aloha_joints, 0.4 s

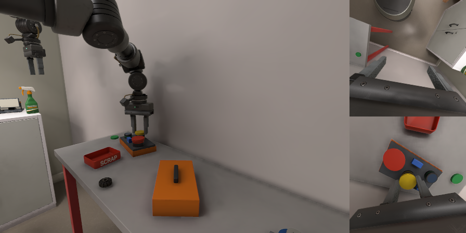R joints 91 17 -116 57 -69 14 111, 646 -248 71, 0 0 -100, -37 93 0, 42. L joints 129 39 -117 113 -78 28 160, 478 290 316, 0 0 -100, 0 100 0, 110. Torso joints 686. Base. Camera 169 -759 289, 80 56 -22, 57 -82 1
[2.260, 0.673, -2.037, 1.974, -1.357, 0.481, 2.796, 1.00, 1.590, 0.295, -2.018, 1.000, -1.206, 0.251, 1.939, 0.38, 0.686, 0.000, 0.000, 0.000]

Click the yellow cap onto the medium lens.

[2.255, 0.667, -2.039, 1.962, -1.357, 0.480, 2.790, 1.00, 1.541, 0.284, -2.024, 0.956, -1.163, 0.234, 1.922, 0.33, 0.686, 0.000, 0.000, 0.000]
